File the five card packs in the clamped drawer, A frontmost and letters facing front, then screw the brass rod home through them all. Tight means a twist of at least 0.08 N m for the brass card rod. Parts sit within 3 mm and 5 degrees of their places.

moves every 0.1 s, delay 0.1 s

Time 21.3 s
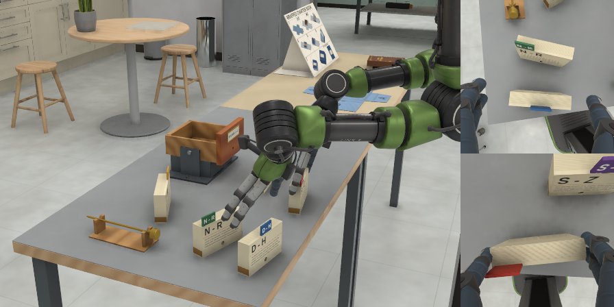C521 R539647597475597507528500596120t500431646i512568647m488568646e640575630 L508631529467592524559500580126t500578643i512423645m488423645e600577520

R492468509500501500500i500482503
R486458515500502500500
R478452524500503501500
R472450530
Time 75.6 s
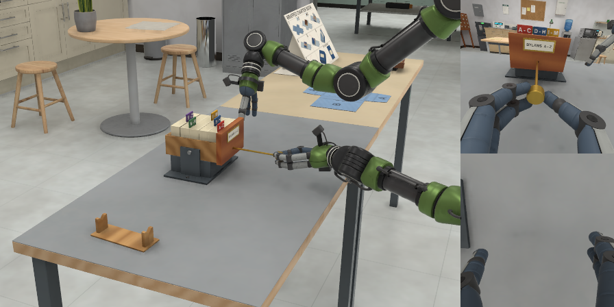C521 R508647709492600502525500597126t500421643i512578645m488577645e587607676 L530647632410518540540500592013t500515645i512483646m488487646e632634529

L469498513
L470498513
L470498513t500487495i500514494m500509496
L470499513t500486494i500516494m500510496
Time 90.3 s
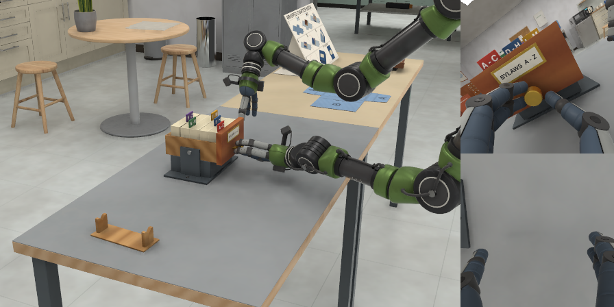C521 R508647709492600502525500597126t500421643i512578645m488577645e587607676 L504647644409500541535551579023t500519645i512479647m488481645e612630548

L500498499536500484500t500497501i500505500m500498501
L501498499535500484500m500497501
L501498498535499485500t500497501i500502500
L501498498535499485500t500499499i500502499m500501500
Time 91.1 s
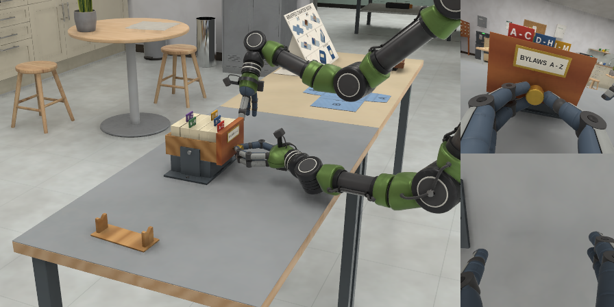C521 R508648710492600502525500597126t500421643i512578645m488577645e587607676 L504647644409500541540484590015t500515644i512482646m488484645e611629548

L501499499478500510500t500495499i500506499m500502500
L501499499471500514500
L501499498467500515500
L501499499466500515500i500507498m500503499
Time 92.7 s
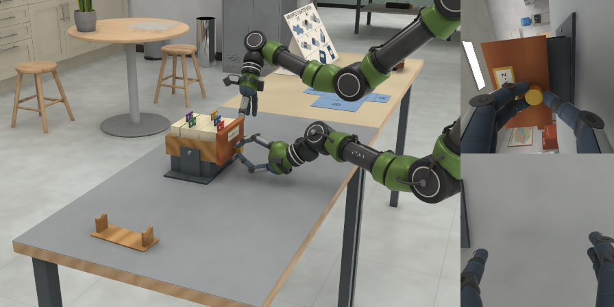C521 R508647709492600502525500597126t500421643i512578645m488577645e587607676 L504648642409499541487595473014t500514644i512481647m488484646e611628555

Lt500501500i500499500m500499500
L502500501501500499500t500502500i500498500m500498500
L502501502531500485500t500502500i500496500m500496500
L502501502553500475500t500503500i500496500m500496500
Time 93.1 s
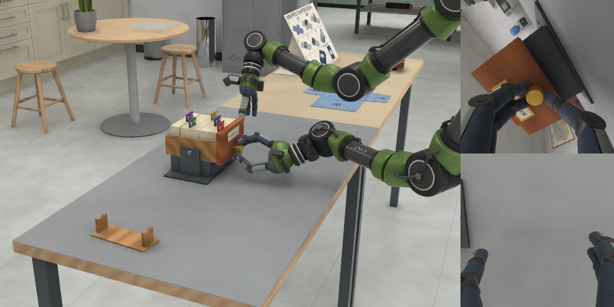C521 R508647710492600502525500597126t500421643i512578645m488577645e587607676 L504647642409499541475580445018t500517645i512480647m488483646e610626560

L502500501564500471500i500498500
L501499500568500469500
L501498500569501469500
L501498500567501470500
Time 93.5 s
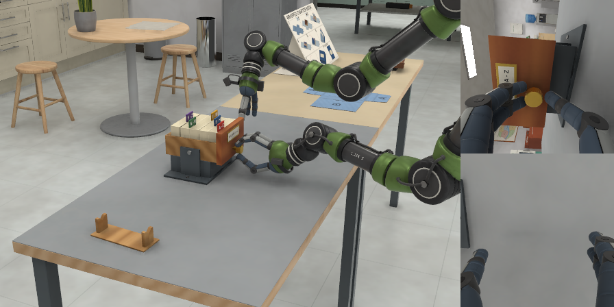C521 R508647709492600502525500597126t500421643i512578645m488577645e587607676 L504648644409500540508598517024t500519645i512477647m488479646e611628553

L502497500563500472500
L501497499557500475500
L501497498549500478500m500501500
L500498498542500481500
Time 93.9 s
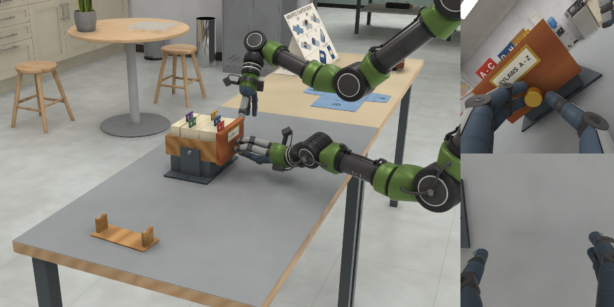C521 R508647709492600502525500597126t500421643i512578645m488577645e587607676 L504647644409500541530568567024t500519645i512477647m488478646e612630549

L500498498538500483500
L500498498536500484500t500497501i500506500m500504501
L501499498535500485500
L500498498535499485500i500506500m500504501
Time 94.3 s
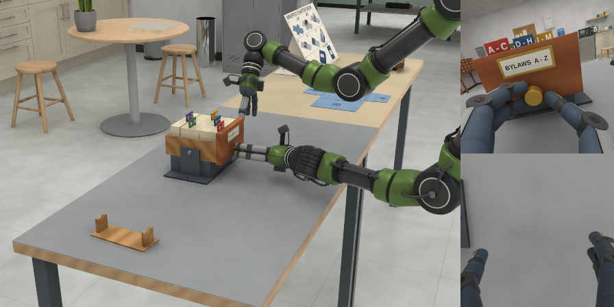C521 R508647709492600502525500597126t500421643i512578645m488577645e587607676 L504647644409501541539529587021t500518645i512480647m488480647e612630548

L501498498535499485500i500502499m500501499
L500499498532499486500t500496498i500504498m500503498
L500499498523500490500t500492496i500507497m500506497
L500498499514500494500t500489495i500509497m500508498
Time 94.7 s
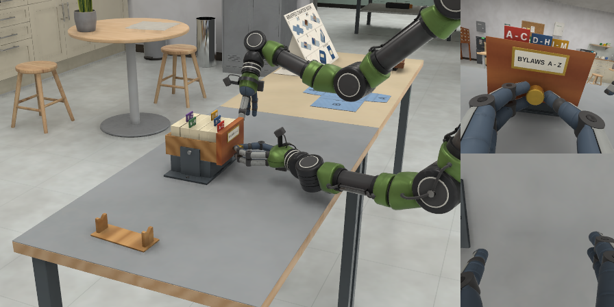C521 R508647709492600502525500597126t500421643i512578645m488577645e587607676 L504647644409500541540490591017t500516645i512482647m488483646e611630548

Lm500506498
Li500509497
L501499498t500492497i500507498m500503499
Lt500493498i500506499
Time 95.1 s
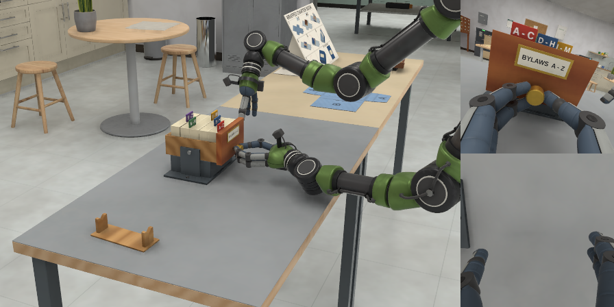C521 R508647710492600502525500597126t500421643i512578645m488577645e587607676 L504647644409500540540481590014t500515645i512482646m488485645e610629549

Li500506498
Lt500491497i500507498m500504499
L501499499497500502500t500492497i500506498m500503499
L501499499488500506500t500491497i500507498m500504499
L501499499478500510500
L501499499471500513500t500493497i500506498m500503499
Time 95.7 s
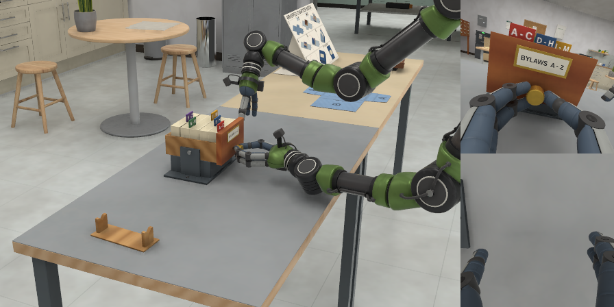C521 R508647709492600502525500597126t500421643i512578645m488577645e587607676 L504647644409500541541492591015t500515645i512482647m488485646e611630548

L501499499468500515500
L501499499466500515500
L501499499465500516500
L501499498465500516500i500508498m500504499
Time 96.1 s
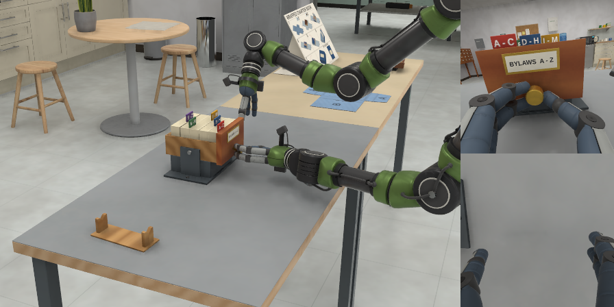C521 R508648709492600502525500597126t500421643i512578645m488577645e587607676 L504647644409500541540525588015t500515645i512481647m488484646e611630548

L501499498463500517500t500493497i500509497m500506498
L501499498458500519500t500491497i500510497
L501499499451500522500m500507498
L501499498444499525500
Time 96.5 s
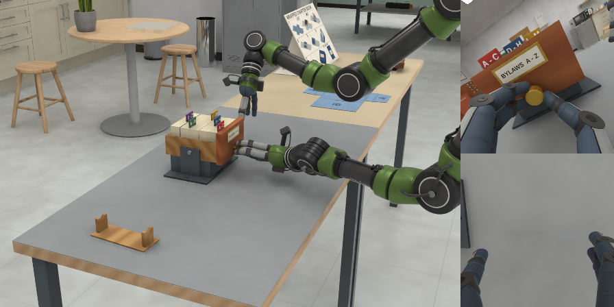C521 R508647709492600502525500597126t500421643i512578645m488577645e587607676 L504648644409500541531565570014t500514645i512482647m488484646e612630548

L501499498438499528500
L501499498433499531500
L501498498430499532500
L501498498429499532500
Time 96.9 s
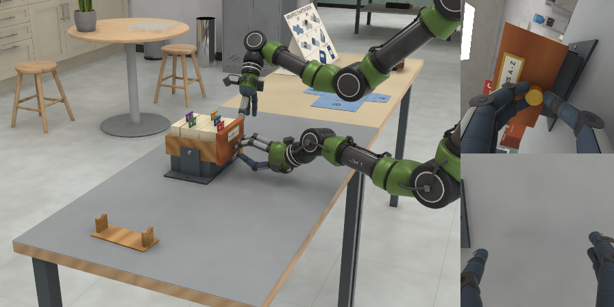C521 R508647709492600502525500597126t500421643i512578645m488577645e587607676 L504648643409499541501600504014t500514645i512481647m488484646e611628554

L501498499429499531500t500492497
L502498500442499526500t500496499i500505499m500503499
L502499500462500517500t500500499i500499500m500499500
L502500501494500502500t500501500i500498500m500498500
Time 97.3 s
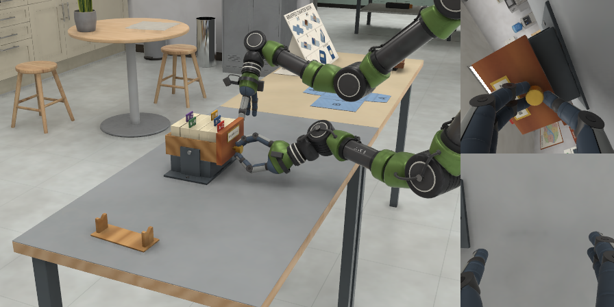C521 R508647709492600502525500597126t500421643i512578645m488577645e587607676 L503647642409499541474578444016t500516645i512482647m488484646e610626560

L502501501525500488500t500502500i500496500m500496500
L502501502550500477500t500503500i500496500m500496500
L502500501563500471500i500498500
L501499500568500469500m500498500
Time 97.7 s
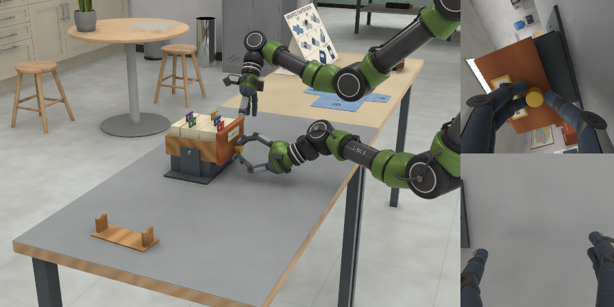C521 R508647710492600502525500597126t500422643i512578645m488577645e587607676 L504648643409499540485594468022t500518645i512478647m488480646e610627558

L501498500569501469500
L501498500568501470500
L501497500564501472500
L501497499559500474500
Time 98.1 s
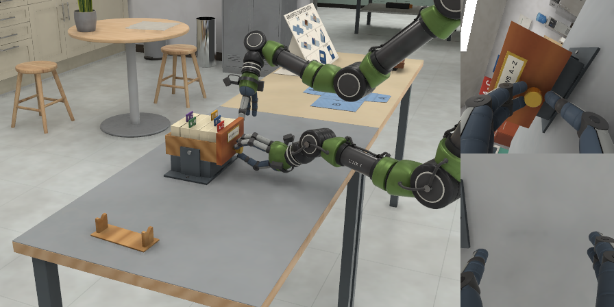C521 R508647709492600502525500597126t500421643i512578645m488577645e587607676 L504648644409500541521586547024t500519645i512478647m488478646e611629550

L501497498550500477500m500501500
L501498498543500480500
L500498498538500483500
L500498498537500484500t500497501i500506500m500504501
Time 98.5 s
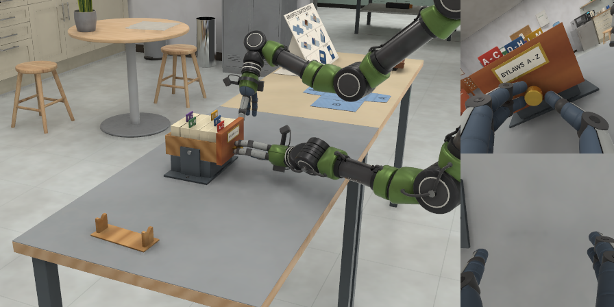C521 R508647709492600502525500597126t500421643i512578645m488577645e587607676 L504647644409501541537545581024t500519645i512478647m488479646e612630548

L500498498536500485500
L500498498535499485500m500504500
L501498498534499485500t500499499i500502499m500501499
L501499499533499485500t500495498i500504498m500504498
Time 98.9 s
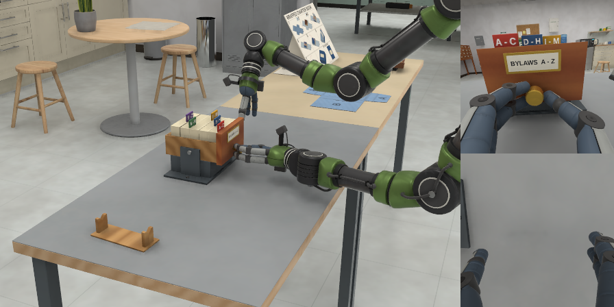C521 R508647709492600502525500597126t500421643i512578645m488577645e587607676 L504647644409500541540506591018t500517646i512482647m488482647e611630548

L501499499525500489500t500491496i500507497m500506498
L501499499514500494500t500489496i500509497m500508498
L501499498497500502500
L501500499483501508500t500489496i500509497
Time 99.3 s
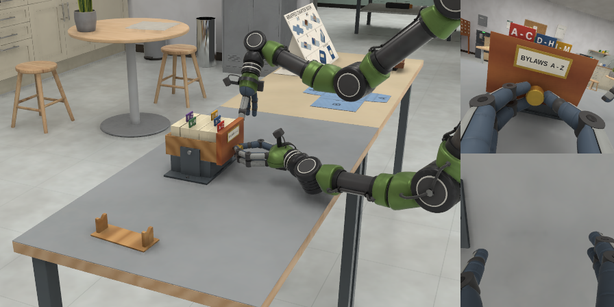C521 R508647710492600502525500597126t500421643i512578645m488577645e587607676 L504647644408500540540484590015t500515645i512483646m488485646e610629549

L501500499473501512500t500491497i500508498m500505499
L501500499468500514500t500493498i500507498m500503499
L501500499466500515500
L501499498466500516500m500504498
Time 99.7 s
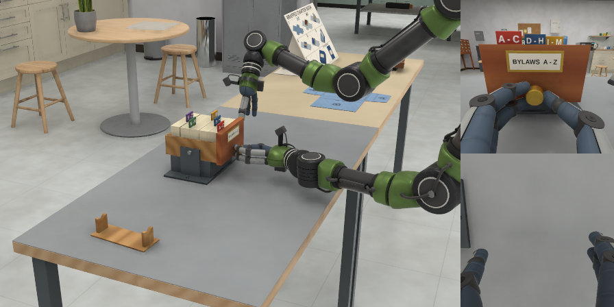C521 R508647709492600502525500597126t500421643i512578645m488577645e587607676 L504647644409500541540518590015t500515645i512482647m488484646e611630548

L501499498465500516500t500493497i500509497m500506498
L501499498464500517500t500492497m500507498
L501499499459500519500t500491496i500510496m500508497
L501499498453500522500
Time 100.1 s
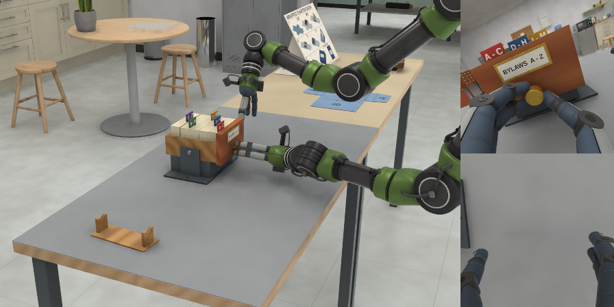C521 R508647709492600502525500597126t500421643i512578645m488577645e587607676 L504647644409500541534557575014t500514645i512482647m488484646e612630548

L501499498446499525500
L501499498439499528500
L501499498434499530500
L501498498431499531500
